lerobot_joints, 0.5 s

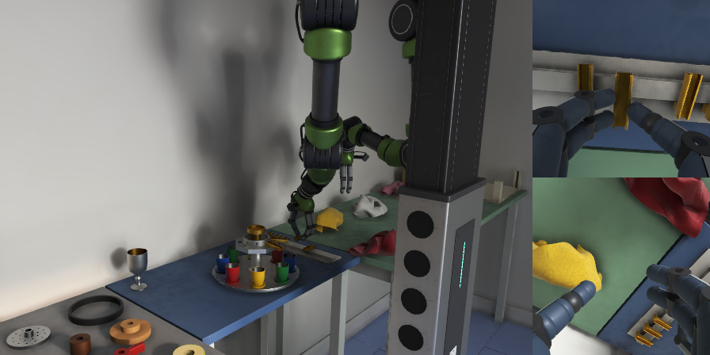R joints 21 -15 118 -20 -67 -150, 390 -377 1003, 0 0 -100, -65 76 0, 47, tips 0 -33 146, 12 31 147, -12 31 147. L joints -55 18 55 -40 -55 -108, 424 -168 862, 0 0 -100, 100 -1 0, 10, tips 0 14 145, 12 -13 146, -12 -13 147. Torso joints 819. Base. Camera -530 1118 1410, 64 -74 -21, -75 -66 1
{"right_j1.pos": 21.0, "right_j2.pos": -15.1, "right_j3.pos": 117.7, "right_j4.pos": -19.6, "right_j5.pos": -67.4, "right_j6.pos": -149.6, "right_grip.pos": 37, "right_thumb_x.pos": 0.0, "right_thumb_y.pos": -32.7, "right_thumb_z.pos": 145.8, "right_index_x.pos": 11.5, "right_index_y.pos": 31.5, "right_index_z.pos": 146.6, "right_middle_x.pos": -11.5, "right_middle_y.pos": 31.2, "right_middle_z.pos": 147.0, "left_j1.pos": -54.9, "left_j2.pos": 18.4, "left_j3.pos": 55.5, "left_j4.pos": -39.6, "left_j5.pos": -55.1, "left_j6.pos": -107.8, "left_grip.pos": 8, "left_thumb_x.pos": 0.0, "left_thumb_y.pos": 14.3, "left_thumb_z.pos": 144.8, "left_index_x.pos": 11.5, "left_index_y.pos": -13.2, "left_index_z.pos": 146.3, "left_middle_x.pos": -11.5, "left_middle_y.pos": -12.6, "left_middle_z.pos": 146.5, "t1.pos": 819.2, "forward.pos": 0.0, "left.pos": 0.0, "turn_left.pos": 0.0}

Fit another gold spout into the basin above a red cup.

{"right_j1.pos": 21.0, "right_j2.pos": -15.1, "right_j3.pos": 117.6, "right_j4.pos": -19.6, "right_j5.pos": -67.4, "right_j6.pos": -149.5, "right_grip.pos": 37, "right_thumb_x.pos": 0.0, "right_thumb_y.pos": -32.8, "right_thumb_z.pos": 145.8, "right_index_x.pos": 11.5, "right_index_y.pos": 31.9, "right_index_z.pos": 146.6, "right_middle_x.pos": -11.5, "right_middle_y.pos": 31.3, "right_middle_z.pos": 147.0, "left_j1.pos": -47.7, "left_j2.pos": 13.5, "left_j3.pos": 84.6, "left_j4.pos": -29.9, "left_j5.pos": -71.1, "left_j6.pos": -130.0, "left_grip.pos": 0, "left_thumb_x.pos": 0.0, "left_thumb_y.pos": 3.2, "left_thumb_z.pos": 140.6, "left_index_x.pos": 11.5, "left_index_y.pos": -5.4, "left_index_z.pos": 143.0, "left_middle_x.pos": -11.5, "left_middle_y.pos": -3.2, "left_middle_z.pos": 143.0, "t1.pos": 819.3, "forward.pos": 0.0, "left.pos": 0.0, "turn_left.pos": 0.0}
